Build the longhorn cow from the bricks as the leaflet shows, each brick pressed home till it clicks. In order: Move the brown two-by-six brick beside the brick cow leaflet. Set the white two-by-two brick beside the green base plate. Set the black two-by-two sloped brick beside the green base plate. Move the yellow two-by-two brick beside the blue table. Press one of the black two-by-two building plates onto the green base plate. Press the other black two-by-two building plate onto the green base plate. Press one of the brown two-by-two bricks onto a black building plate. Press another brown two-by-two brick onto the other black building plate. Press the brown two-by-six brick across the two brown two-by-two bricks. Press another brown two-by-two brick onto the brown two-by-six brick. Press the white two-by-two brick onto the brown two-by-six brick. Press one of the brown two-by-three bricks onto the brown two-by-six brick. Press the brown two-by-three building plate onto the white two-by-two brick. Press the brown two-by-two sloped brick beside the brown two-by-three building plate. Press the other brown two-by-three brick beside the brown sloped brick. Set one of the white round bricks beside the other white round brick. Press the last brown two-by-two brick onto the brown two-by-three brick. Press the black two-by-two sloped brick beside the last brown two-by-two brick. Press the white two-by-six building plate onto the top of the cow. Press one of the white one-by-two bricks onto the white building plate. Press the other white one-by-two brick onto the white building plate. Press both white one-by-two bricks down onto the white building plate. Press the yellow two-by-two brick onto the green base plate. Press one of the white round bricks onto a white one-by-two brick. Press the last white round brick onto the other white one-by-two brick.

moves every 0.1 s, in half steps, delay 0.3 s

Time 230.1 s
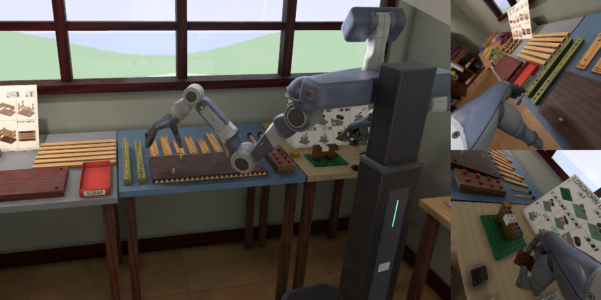C523 R641675699500600500431500572016t517525607i518567608m506545564r490542558l478541552e731616655 L445656635500600500599500487096t515512623i521394624m504394625r487393622l472396602e521660618

R405496499500548500500e354552625
R419498498500538500500e363538588
R441502496502528499500e395524555
R463508496500518500500e433516528
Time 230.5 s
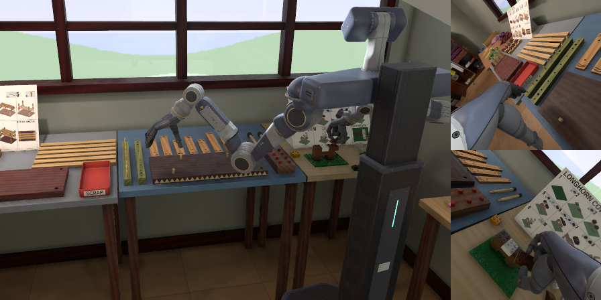C523 R619674699499600500461499592016t517525607i518567608m506545564r490542558l478541552e705632684 L445656635500600500599500487096t515512623i521394624m504394625r487393622l472396602e521660618

R485516497500508500500e472510510
R499516498
R502510499
R502504499501500502500
